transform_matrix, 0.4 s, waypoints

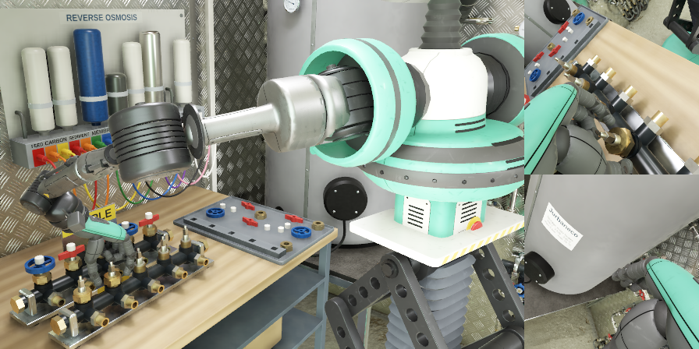R 264 -355 486, -1 0 -100, 88 -48 -1, 96, tips 15 -12 123, 21 106 124, 4 106 125, -13 107 122, -28 104 102. L 366 488 88, 0 0 -100, -7 100 1, 29, tips 15 -16 125, 15 -77 125, 6 -43 74, -10 -40 66, -21 -39 59. Base. Camera -505 753 597, 77 -56 -32, -58 -81 1
right matrix: 0.476 0.879 -0.012 0.264 0.879 -0.476 0.004 -0.355 -0.002 -0.012 -1.000 0.486; gripper: 0.096; thumb: 0.015 -0.012 0.123; index: 0.021 0.106 0.124; middle: 0.004 0.106 0.125; ring: -0.013 0.107 0.122; little: -0.028 0.104 0.102
left matrix: -0.997 -0.071 -0.002 0.366 -0.071 0.997 0.005 0.488 0.002 0.005 -1.000 0.088; gripper: 0.029; thumb: 0.015 -0.016 0.125; index: 0.015 -0.077 0.125; middle: 0.006 -0.043 0.074; ring: -0.010 -0.040 0.066; little: -0.021 -0.039 0.059
base: 0.000 0.000 0.000

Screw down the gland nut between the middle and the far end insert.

right matrix: 0.476 0.879 -0.011 0.264 0.879 -0.476 0.004 -0.355 -0.002 -0.011 -1.000 0.486
left matrix: -0.558 -0.830 -0.001 0.365 -0.830 0.558 0.005 0.488 -0.003 0.004 -1.000 0.088; gripper: 0.028; thumb: 0.015 -0.017 0.125; index: 0.016 -0.076 0.125; little: -0.022 -0.039 0.059
